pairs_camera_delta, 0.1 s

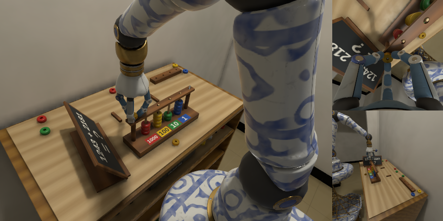R -100 11 616, -9 75 66, 85 40 -35, 20, tips 0 -18 146, 16 9 146, -16 9 146. Base. Camera 570, 10 -76 -64

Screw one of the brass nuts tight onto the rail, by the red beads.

position x=+0 y=-1 z=-1 rotation rx=+0.1 ry=-0.8 rz=-0.7 grip=-15 thumb thumb_x=+0 thumb_y=+6 thumb_z=-2 index index_x=-8 index_y=-5 index_z=-4 middle middle_x=+8 middle_y=-4 middle_z=-4
